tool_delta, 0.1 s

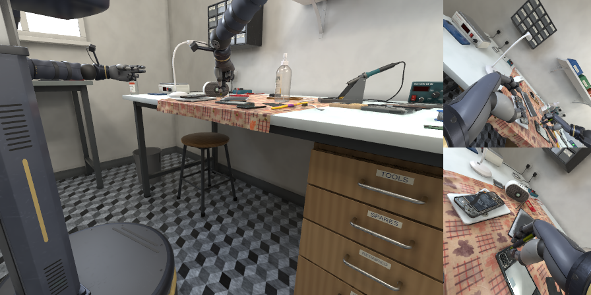R -3 39 981, 1 99 16, 12 -16 98, 10, tips 15 35 124, 24 61 125, 6 59 124, -10 43 56, -22 41 51. L -383 -48 1109, 97 0 -24, -24 0 -97, 35, tips 15 -22 124, 24 -72 125, 6 -72 125, -10 -40 66, -22 -39 59. Base. Camera 856, 0 29 96, 100 0 0

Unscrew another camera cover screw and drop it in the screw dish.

R499498507501500500512t500494500i500505500m500507501r500497505l500499503 L499499501500500500499t500500500i500500500m500500500r500500500l500500499 B500500500
